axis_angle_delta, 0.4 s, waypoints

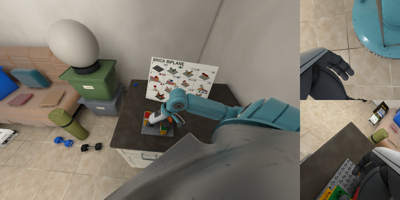R 273 -225 990, -13 -17 -98, 61 76 -22, 28, tips 16 17 107, 16 77 107, 6 44 74. L -75 280 552, -69 6 -72, -73 -3 69, 52, tips 15 -13 124, 21 -80 125, 4 -80 125. Base. Head -34 49. Camera 96 -45 1493, 54 -37 -75, -57 -82 0

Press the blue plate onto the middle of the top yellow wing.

right position: 1.0 -0.6 5.3; rotation: 0.36 -0.36 -0.86 3.0; gripper: 2.9; thumb: 0.0 0.0 0.0; index: 0.0 0.0 0.0; middle: 0.0 0.0 0.0
left position: 0.0 0.0 0.0; thumb: -0.1 0.0 0.0; index: 0.0 0.0 0.0; middle: 0.0 0.0 0.0
base: 0.0 0.0 0.0
